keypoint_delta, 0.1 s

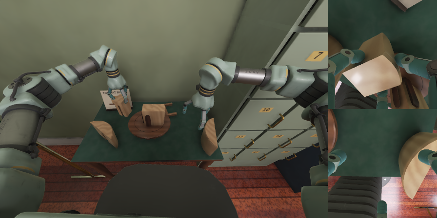R 166 418 360, -2 100 0, 88 2 -48, 116, tips 0 -66 147, 57 33 147, -57 32 147. L -249 420 506, 1 100 0, 31 0 95, 54, tips 0 29 145, 33 -19 147, -33 -19 146. Base. Camera 616, 0 71 70, 100 0 0

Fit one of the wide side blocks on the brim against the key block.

R555521479488501478516499518t500500500i500500500m499501500 L505478496482501487517500510t500492497i479507493m520506494 B500500500
